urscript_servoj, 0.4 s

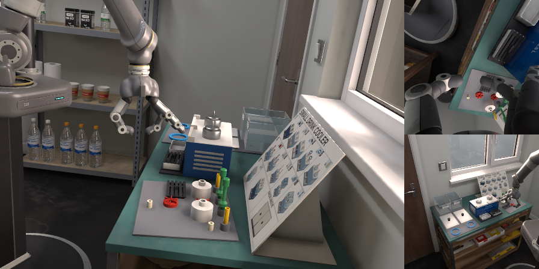R joints -50 17 -36 128 4 39 -51, 471 118 140, 9 -1 -100, 70 71 6, 34, tips 0 -30 158, 30 122 159, 0 27 160, -30 125 157. Torso joints 729. Base. Camera 1107 -781 507, -41 86 -31, 88 46 11
servoj([-0.8757, 0.2943, -0.6252, 2.2358, 0.0623, 0.6880, -0.8872])
rq_move(198)
set_thumb([0.000, -0.030, 0.158])
set_index([0.030, 0.122, 0.159])
set_middle([0.000, 0.027, 0.160])
set_ring([-0.030, 0.125, 0.157])
set_torso([0.729])
set_base([0.000, 0.000, 0.0000])

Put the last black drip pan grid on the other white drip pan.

servoj([-0.8754, 0.4132, -0.7030, 2.1940, 0.1812, 0.7009, -0.5324])
set_thumb([0.000, -0.029, 0.158])
set_index([0.030, 0.126, 0.156])
set_middle([0.000, 0.028, 0.160])
